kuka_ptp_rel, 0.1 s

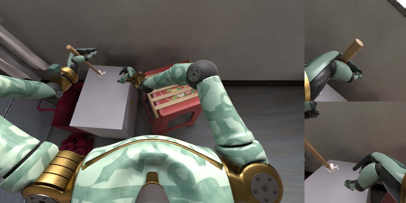R joints 104 -13 39 81 6 31 21, 460 158 471, 6 78 -62, 100 -8 0, 19, tips 13 17 104, 13 61 105, 5 36 62. L joints 143 38 -13 118 -59 61 89, 473 221 618, 52 -85 -8, -85 -53 3, 0, tips 12 -34 104, 18 -42 105, 4 -41 105. Torso joints 247. Head 0 66. Camera 114 3 964, 40 0 -92, 0 -100 0

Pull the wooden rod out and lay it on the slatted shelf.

R: GRIP(19.2)
L: PTP_REL {A1 1.92, A2 -0.64, A3 -0.70, A4 1.03, A5 -0.08, A6 -1.92, A7 2.16}
